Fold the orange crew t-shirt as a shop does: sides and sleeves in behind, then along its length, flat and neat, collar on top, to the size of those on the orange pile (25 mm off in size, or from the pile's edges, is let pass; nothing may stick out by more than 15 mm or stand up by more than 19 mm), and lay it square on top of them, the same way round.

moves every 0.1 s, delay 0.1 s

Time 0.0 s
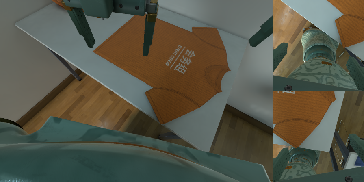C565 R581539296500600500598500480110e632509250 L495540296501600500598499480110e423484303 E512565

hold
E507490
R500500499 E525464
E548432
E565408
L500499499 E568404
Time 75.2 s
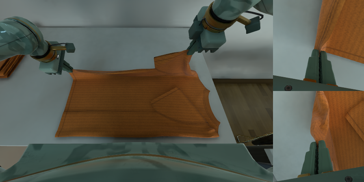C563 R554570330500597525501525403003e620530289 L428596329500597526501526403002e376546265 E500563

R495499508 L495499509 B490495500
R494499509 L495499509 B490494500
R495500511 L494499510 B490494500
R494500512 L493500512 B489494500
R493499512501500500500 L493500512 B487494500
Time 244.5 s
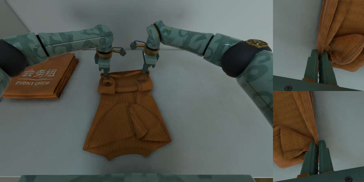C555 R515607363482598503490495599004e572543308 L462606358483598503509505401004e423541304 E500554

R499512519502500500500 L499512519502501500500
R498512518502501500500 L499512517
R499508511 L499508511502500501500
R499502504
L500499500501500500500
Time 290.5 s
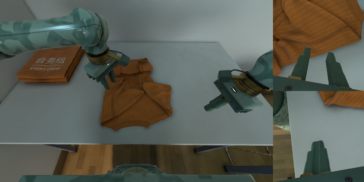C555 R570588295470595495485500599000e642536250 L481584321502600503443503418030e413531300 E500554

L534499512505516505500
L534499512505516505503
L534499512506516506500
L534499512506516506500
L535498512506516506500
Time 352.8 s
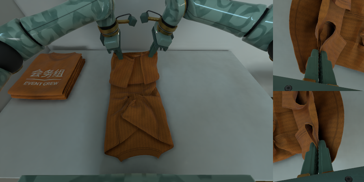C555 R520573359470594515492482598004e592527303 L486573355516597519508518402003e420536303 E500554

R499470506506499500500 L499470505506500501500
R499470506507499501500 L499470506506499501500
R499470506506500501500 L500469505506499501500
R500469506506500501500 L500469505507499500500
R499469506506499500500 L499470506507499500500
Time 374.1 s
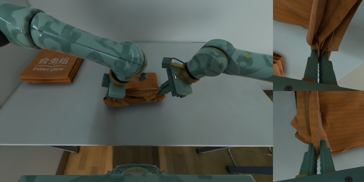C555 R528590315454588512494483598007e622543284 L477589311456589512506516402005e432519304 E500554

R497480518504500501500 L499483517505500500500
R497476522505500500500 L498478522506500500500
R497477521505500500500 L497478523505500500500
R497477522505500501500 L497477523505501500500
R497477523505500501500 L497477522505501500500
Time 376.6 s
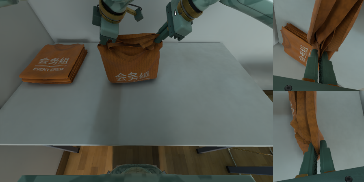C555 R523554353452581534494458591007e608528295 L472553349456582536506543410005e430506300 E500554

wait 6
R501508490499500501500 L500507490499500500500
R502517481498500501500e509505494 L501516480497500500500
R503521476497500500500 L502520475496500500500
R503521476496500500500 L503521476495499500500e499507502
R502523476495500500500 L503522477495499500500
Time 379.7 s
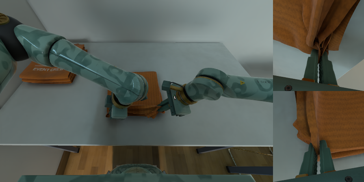C555 R529606301454588508494488599007e625552279 L478606297457590508507512401005e436531307 E500554

R501504495 L501504495499500500500
hold
hold
L499499500
hold
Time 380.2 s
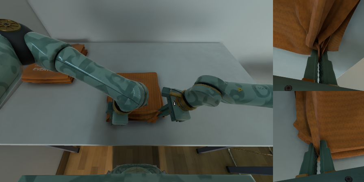C555 R530608299454589507494489599007e625552278 L478608295457590507507511401005e437532307 E500554

R500502499500498500511 L500501499500499500511
R500506497500496501500 L501506497499498500500
R501508494500496501517 L501508494499497499514
R501505492500498500500 L500506492
R500503490500499500514 L500503491500500500513
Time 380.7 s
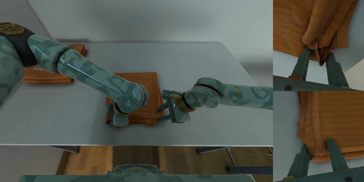C555 R530611297453588505490489599033e625553277 L478610293458590505510510401029e437534307 E500554

R500502489 L500502491
R501502490500500500515 L501502491500500500513e502505500
R501502490 L501502491
R501497492500501498500 L501497492500500499500
R501488496500501496500 L500488496500500496500
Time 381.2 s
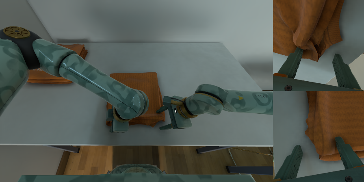C555 R530612293454589505490489599062e626554276 L479611289458590506509510401055e438535307 E500554

R500481499500500495500 L500481499500500494500
R499478499500500494500 L499480500500501494500
R499482499501501493503 L500483500501501494503
R500489500501501491500 L500489500501501492500
R500494501501501489500 L500494500501501490500
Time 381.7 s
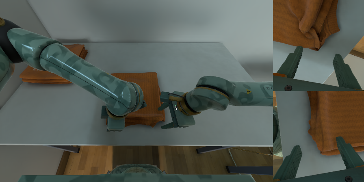C555 R530603292465593507490489599065e622549283 L479603289469595507509511401058e430530306 E500554

R499495501501501489500e480487523 L500496500501501489500
R499495500501501489500 L500496500501501489500
R500495500501501489500 L500495500501501489500
R500495500501501489500 L500495500501501489500e473513490
R500495500501501489500 L500495500501501489500
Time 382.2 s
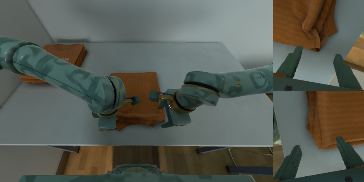C555 R530601293484598509490489599065e611543293 L479600289488599510509511401058e416534302 E500554

R500496500501501491500 L499496500500501492500
L499498500500500496500
hold
L501500499
hold
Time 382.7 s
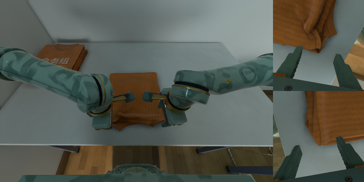C555 R530600293492599510490489599065e606540297 L479600289496599510510511401058e411537299 E500554

R500504501500500500494 L500505500501501500495
R501512504501501499500 L500513503501501499500
R501518506502501499488 L500519504502501498497
R500520507502501499500 L499521505503501498500
R500519506502501499500 L499519504502501498500
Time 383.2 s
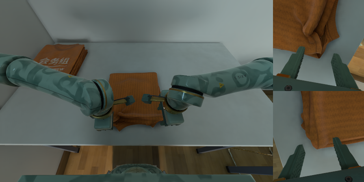C555 R530606295493599512491488599053e606544297 L479607291498599513508513401050e410544298 E500554

R501517503 L500516502501501499500
R501515500 L500514500
R500515499 L500514499
R500512499 L500511499
hold
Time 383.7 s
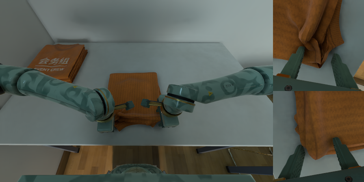C555 R531615296494599513492487599053e605549296 L479614292499599513508514401050e409550297 E500554

hold
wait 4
L500499501
hold
L500500500
hold
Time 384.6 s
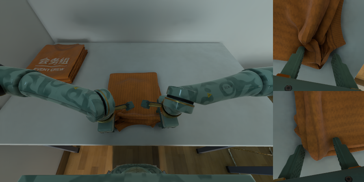C555 R531615296494599513492487599053e605549296 L479615292499599514508514401050e409550296 E500554

hold
R500501500 L500500499
R500502500 L500502499
R500503499 L500503500
R500502499 L500502500
R500502500 L500502500
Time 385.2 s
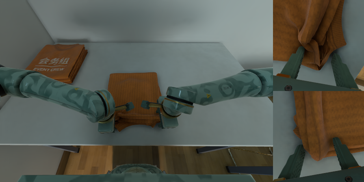C555 R531616296494599513492487599053e605550296 L479616292499599514508514401050e409551296 E500554

R500502500 L500502499
R500503500 L500503499
R500503500
R500503500 L500502500
L500502500
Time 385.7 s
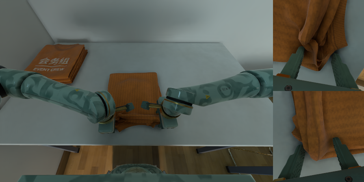C555 R531617296494599513492486599053e605550296 L479617292499599514508514401050e409552296 E500554

hold
hold
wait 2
R500502500500500500495 L500502500500500500494
R500502501
R500502502500500500494 L500502501499500500495
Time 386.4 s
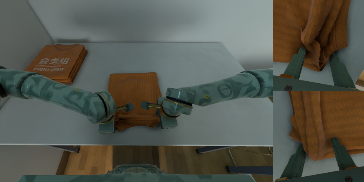C555 R531617296494599513491486599048e605550296 L479617292499599515508515401044e409552296 E500554

R500503503 L500502502
R500503503500500500495 L499502503499500500495
R500502504 L499502504
R500503503499501500494 L500503503499500500495
R500503504 L500503503
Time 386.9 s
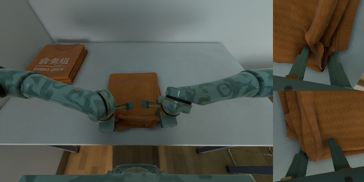C555 R531617298493599514492486599031e605550296 L478617294499599514508514401030e408552296 E500554

R500503503499500500494 L500503503500500500495
R500503504 L500502504
R500503503 L499503503
R500503503 L499503503
hold
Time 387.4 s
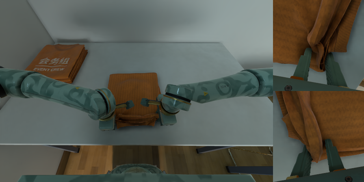C555 R530617299493599513492486599026e605550296 L478617295499599515508515401026e408552296 E500554

hold
hold
R501503501500500500496 L500503501499500500496
hold
R500504501499500499495 L500503502499500500494
R500504502
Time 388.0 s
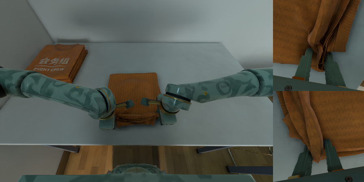C555 R530617300493599514491486599019e605550296 L478616295499599514507514401018e408552296 E500554

R500504503499500500494 L499503503500500500495
R501503503 L499503503
R501504503500501500495 L499504503499500500495
R500504503 L499504503
R500504503500500500494 L499504504499500500494
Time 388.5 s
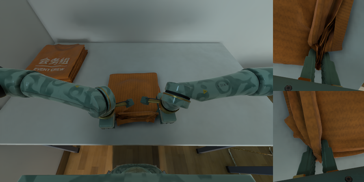C555 R530617301493599513492486599012e605550296 L478616297499599514507514401011e408552296 E500554

R500503503499500500494 L499503503500499500494
hold
hold
L499503501
hold
hold
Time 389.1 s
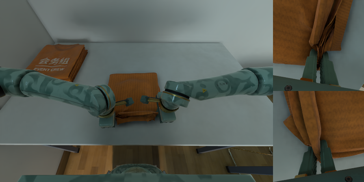C555 R530616302493599513492487599009e605550296 L478616297499599514508514401008e408551296 E500554

R501502502 L499502502
R500495503 L499495503499501501500
R500486505501501500500 L499487505
R499481506501501501500 L499482506
R499478506 L499479507500500501500
R499476512501500503500 L498476513501500502500
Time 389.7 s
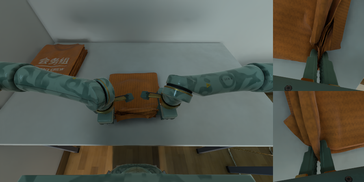C555 R530609304492599514493486599008e606546296 L478609299498599513507514401006e407545297 E500554

R499474519502499504500 L498474520502499504500
R498472524503499505500 L498472524503499505500
R498472524503499505500 L498472524503499505500
R498472524503500505500 L498472523503499505500
R498472524503499505500 L498473524503499506500
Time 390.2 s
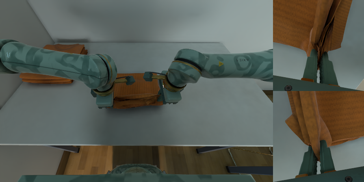C555 R529595315484597518493481598008e610540295 L477595310491598518507518402006e410532299 E500554

R498474524504499505500 L498474524504499505500
R498476524504499504500 L498476524504500505500
R497477523505500504500 L497477524505500505500
R497477523505500505500e501490500 L497477524505499505500e507487501
R498477524505499505500 L497476524505499504500
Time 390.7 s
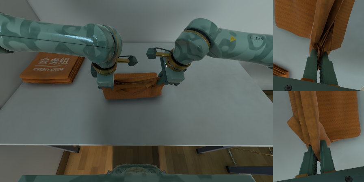C555 R528582327476594524493474596008e610535294 L475582323482595524506526404006e414522300 E500554

R498476524505499504500 L497477524505499504500
R497476523505499504500 L497477524505499505500
R497476523505499505500 L497477523505499505500
R498477523504499505500 L497476524505499504500
R498477523504499504500 L498477524505499504500
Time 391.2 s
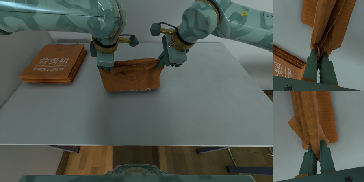C555 R526570340468590530494466594008e610531295 L474569336474592531506533406006e418515300 E500554

R497477523505498504500 L497477524505498505500
R497476523505498504500 L497477523505498505500
R498476524505499504500 L497476523505499504500
R497476524505499505500 L497476524505499504500
R497477523505499505500 L497476524505498504500
